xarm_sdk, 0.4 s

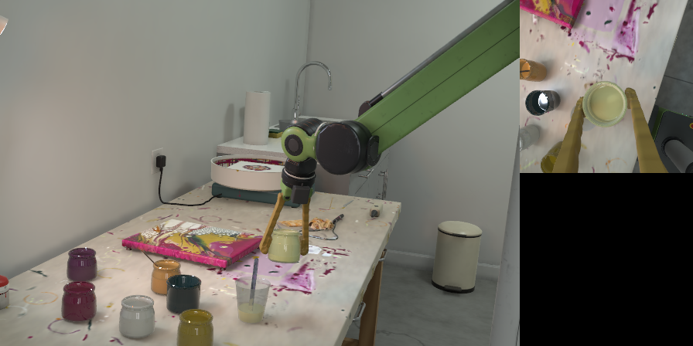R 328 644 146, 23 17 -96, 48 -88 -4, 70. Camera -985 313 574, 94 28 -19, 30 -95 6
arm.set_servo_cartesian([327.8, 644.0, 146.4, -177.7, -16.5, 28.2])
arm.set_gripper_position(619)

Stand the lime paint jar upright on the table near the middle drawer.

arm.set_servo_cartesian([400.0, 618.2, 99.7, -178.7, -22.3, 38.5])
arm.set_gripper_position(483)
